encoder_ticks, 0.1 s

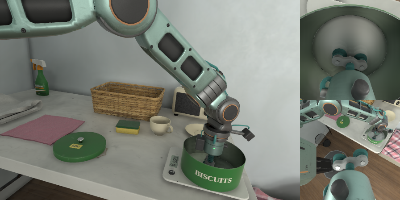R joints 144 41 68 104 34 -54 101, 461 -87 450, -2 69 -72, 100 2 -1, 40. L joints 107 -11 -3 59 -8 -48 148, 680 146 23, 0 0 -100, -74 -67 0, 0. Torso joints 579. Camera 292 -125 349, 50 81 -29, 86 -51 8
3687,2512,2816,3232,2434,1433,3202,40,3268,1926,2018,2721,1953,1506,3733,0,579

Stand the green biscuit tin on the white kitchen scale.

3686,2511,2816,3230,2434,1432,3202,40,3265,1925,2017,2719,1954,1508,3732,0,578
